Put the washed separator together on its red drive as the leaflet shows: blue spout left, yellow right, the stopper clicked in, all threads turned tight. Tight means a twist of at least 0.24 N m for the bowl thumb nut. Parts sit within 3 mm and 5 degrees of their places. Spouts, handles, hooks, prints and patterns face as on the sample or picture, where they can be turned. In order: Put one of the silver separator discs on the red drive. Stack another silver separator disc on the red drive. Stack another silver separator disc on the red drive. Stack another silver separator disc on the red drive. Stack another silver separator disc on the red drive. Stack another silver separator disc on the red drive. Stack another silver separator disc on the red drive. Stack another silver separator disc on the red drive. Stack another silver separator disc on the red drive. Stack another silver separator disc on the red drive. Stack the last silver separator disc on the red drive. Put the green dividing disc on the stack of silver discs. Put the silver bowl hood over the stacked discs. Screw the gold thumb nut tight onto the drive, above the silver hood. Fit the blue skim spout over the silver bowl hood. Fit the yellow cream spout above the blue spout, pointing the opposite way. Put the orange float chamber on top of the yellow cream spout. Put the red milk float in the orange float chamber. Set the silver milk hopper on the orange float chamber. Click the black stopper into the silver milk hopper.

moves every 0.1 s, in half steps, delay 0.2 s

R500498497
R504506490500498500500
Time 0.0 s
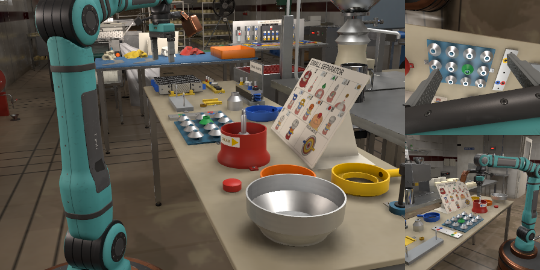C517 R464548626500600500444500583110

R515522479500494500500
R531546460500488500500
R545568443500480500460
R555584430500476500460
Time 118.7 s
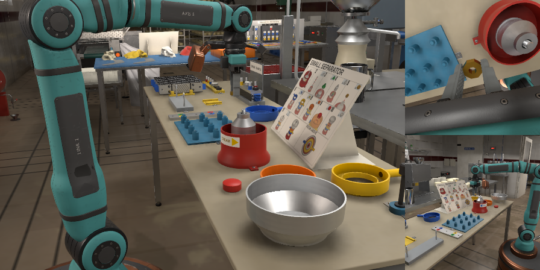C517 R527570566500600501514501401029

R514514418
R508508452497496500500
hold
hold
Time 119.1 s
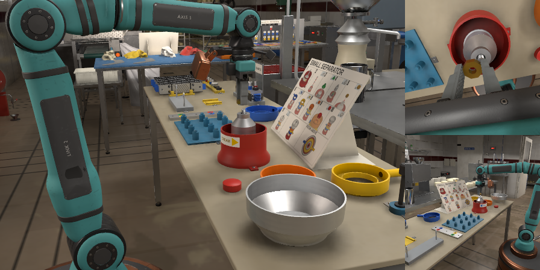C517 R529573548500600501520501402029

hold
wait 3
R497500500
hold
hold
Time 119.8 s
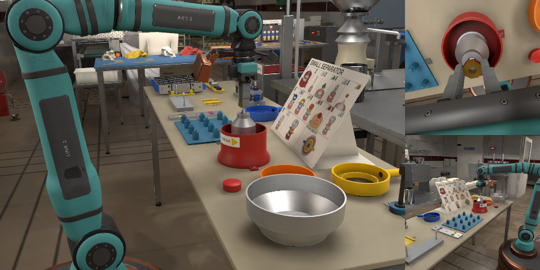C517 R530573546500600500520500402029

R499498501
hold
hold
R499504499
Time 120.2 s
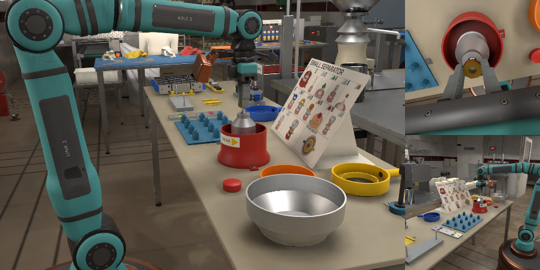C517 R530574547500600500520500402029

R499510499
R499514499
R497512500
R497508500
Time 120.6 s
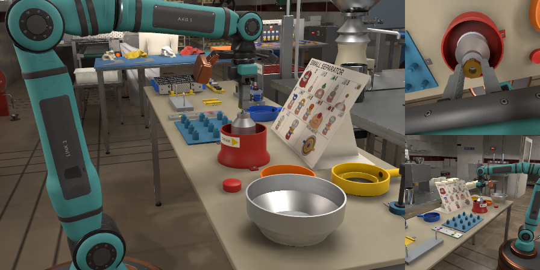C517 R530575547500600500520500402029

hold
hold
R497498500500546500500
R497500500500594500500
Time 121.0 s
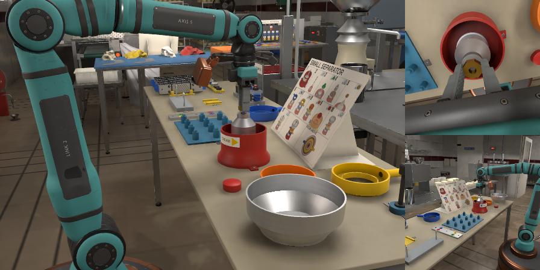C517 R530576547500600500520500402029

R497500500500628500500
R497500500500636500500
R497500500500636500500
R497500500500636500500
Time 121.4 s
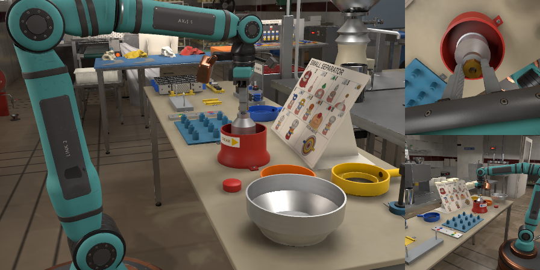C517 R530576546500600500457500410029

R497500500500636500500
R499500501500638500500
R499500501500638500500
R499500501500638500500
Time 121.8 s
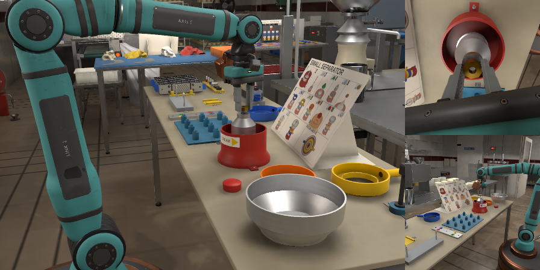C517 R530576546500600500404500471029

R499500501500638500500
R499500501500638500500
R499500501500638500500
R499500501500636500500
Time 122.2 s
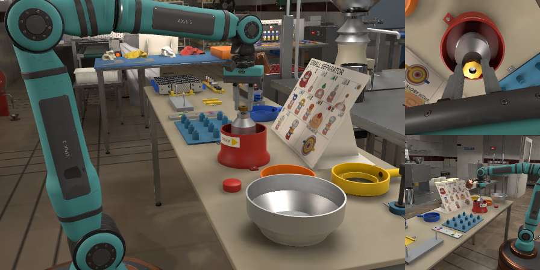C517 R530576546500600500415500552029

R500500500500636500500
R500500500500636500500
R500500500500638500500
R500500500500638500500
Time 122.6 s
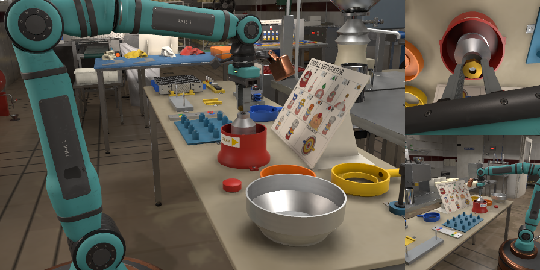C517 R530577547500600500481500598029

R500500500500638500500
R500500500500638500500
R500500500500638500500
R500500500500638500500
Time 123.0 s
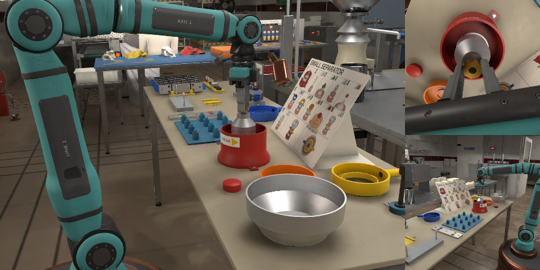C517 R530577547500600500561500580029

R500500500500636500500
R499500499500636500500
R499500499500638500500
R499500499500638500500
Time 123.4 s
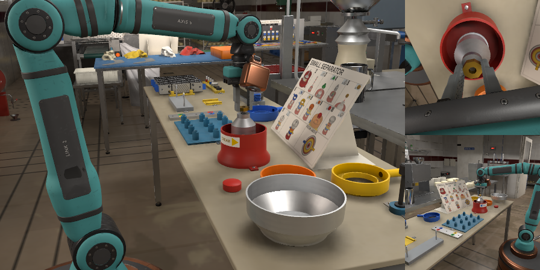C517 R530577547500600500600500508029

R499500499500638500500
R499500499500630500500
R499500499500590500500
R499500499500546500500
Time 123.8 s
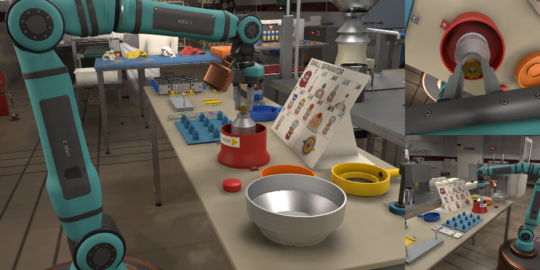C517 R530577547500600500573500432029

hold
hold
hold
R497500500500500500512
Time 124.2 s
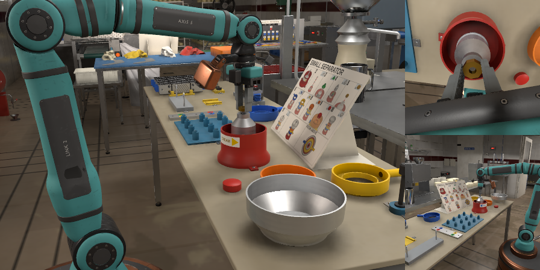C517 R530577547500600500558500419029

hold
hold
R499498499
R499498499501492499500
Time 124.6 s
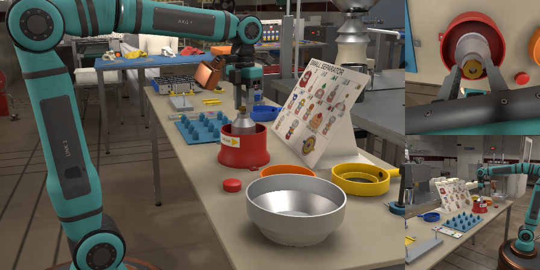C517 R530577547500600500558500419041

R499498499501456499500
R499498499500412500500
R499498499500382500500
R499498499500370500500
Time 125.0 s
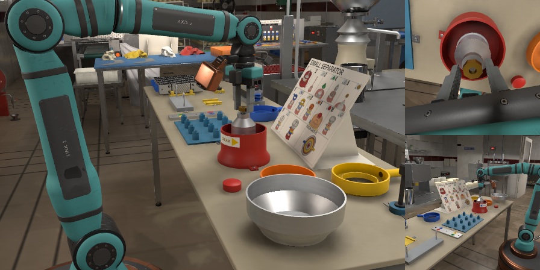C517 R530577547500600500575500434041

R497498500500368500500
R497498500500366500500
R497498500499366499500
R499498499500368497500
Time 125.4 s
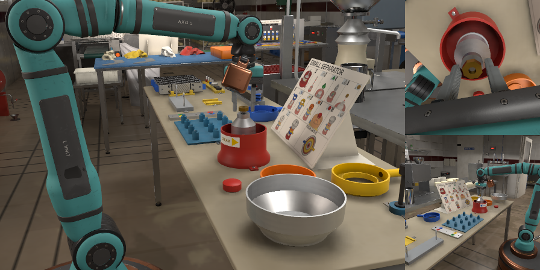C517 R530577547499600500600501509041

R499498499501368499500
R499498499500368500500
R499498499500368500500
R499498499500368500500
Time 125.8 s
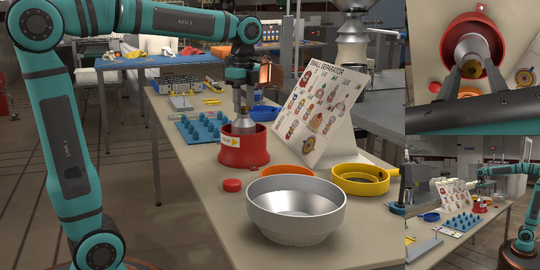C517 R530577547500600500562500578041

R499498499501368499500
R497498500501368499500
R497498500501368499500
R497498500500366500500
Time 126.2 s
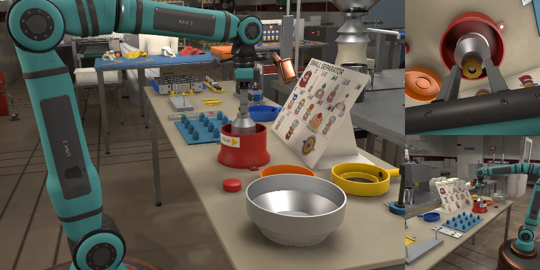C517 R530577547500600500486500599041

R499498499500366500500
R499498499500368500500
R499498499500368500500
R499498499500368500500
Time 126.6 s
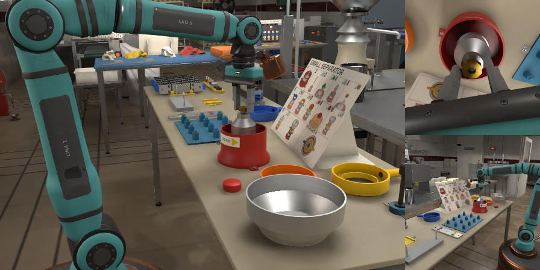C517 R530577547500600499418500557041

R499500499501368501500
R499500499501368501500
R499498499501368501500
R499498499500368500500
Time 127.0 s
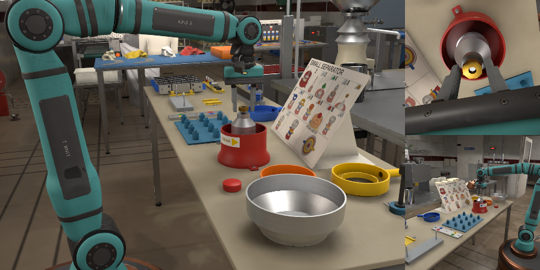C517 R530577547500600500402500480041

R499498499500368500500
R497498500500368500500
R497498500500386500500
R499498499500418500478
